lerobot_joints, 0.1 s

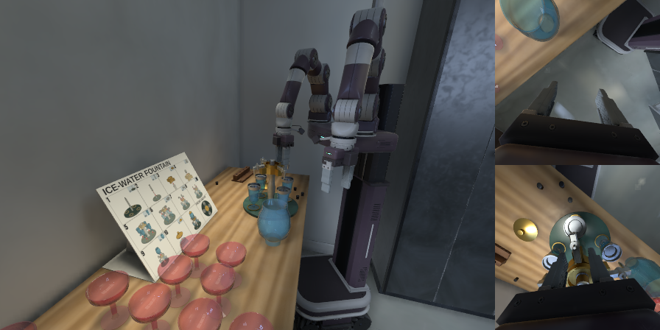R joints -44 26 35 90 1 30 22, 340 82 219, -1 0 -100, -36 93 0, 40. L joints 50 15 33 109 0 22 60, 269 436 242, 1 1 -100, -94 -34 -1, 73. Torso joints 845. Base. Camera 622 1030 507, -12 -95 -30, -99 12 1
{"right_j1.pos": -43.7, "right_j2.pos": 25.6, "right_j3.pos": 34.7, "right_j4.pos": 89.7, "right_j5.pos": 0.8, "right_j6.pos": 30.4, "right_j7.pos": 22.2, "right_grip.pos": 43, "left_j1.pos": 49.7, "left_j2.pos": 14.8, "left_j3.pos": 33.4, "left_j4.pos": 109.0, "left_j5.pos": -0.2, "left_j6.pos": 22.1, "left_j7.pos": 60.1, "left_grip.pos": 78, "t1.pos": 845.5, "forward.pos": 0.0, "left.pos": 0.0, "turn_left.pos": 0.0}

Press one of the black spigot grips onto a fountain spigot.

{"right_j1.pos": -43.9, "right_j2.pos": 22.2, "right_j3.pos": 33.3, "right_j4.pos": 91.3, "right_j5.pos": 0.7, "right_j6.pos": 33.7, "right_j7.pos": 20.4, "right_grip.pos": 43, "left_j1.pos": 49.7, "left_j2.pos": 14.8, "left_j3.pos": 33.4, "left_j4.pos": 109.1, "left_j5.pos": -0.2, "left_j6.pos": 22.0, "left_j7.pos": 60.0, "left_grip.pos": 78, "t1.pos": 845.6, "forward.pos": 0.0, "left.pos": -0.2, "turn_left.pos": 0.0}
